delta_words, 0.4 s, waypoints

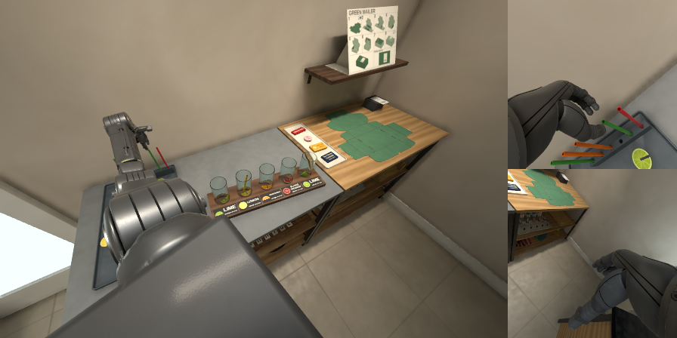R 508 275 -161, 0 100 0, 76 0 64, 81, tips 13 -10 103, 18 89 104, 3 90 105, -11 90 102, -24 88 86. L -498 510 603, 0 100 0, 43 0 -90, 25, tips 13 -21 105, 20 -58 106, 5 -58 105, -8 -34 55, -18 -33 50. Base. Head 50 48. Camera 1585, 0 74 67, 100 0 0

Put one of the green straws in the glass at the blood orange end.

R right 0 tipaway 0 L down 11 near 1 ccw 1 close 7t500494500i500506500m500505500r500500500l500500500 B500500500
